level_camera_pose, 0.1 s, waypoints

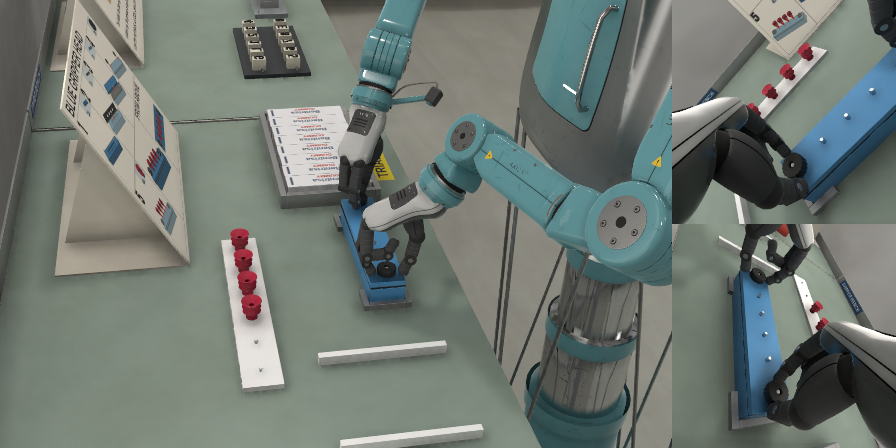R 58 750 1247, 0 100 0, -46 0 -89, 10, tips 8 29 124, 18 63 125, 6 44 69. L 93 749 1059, 0 100 0, 100 0 8, 17, tips 15 -25 124, 15 -69 125, 7 -43 75. Base. Camera 805, 2 54 84, 100 -3 0
R514688562500600500454500411010t500500500i500500500m500500500 L523687515500600500600500508017t500500500i500500500m500500500 B500500500

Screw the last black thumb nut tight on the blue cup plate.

R514687562500600501453501412011t507498500i498504500m500500499 L523687515500600500600500507016t501500500i501500500 B500501500
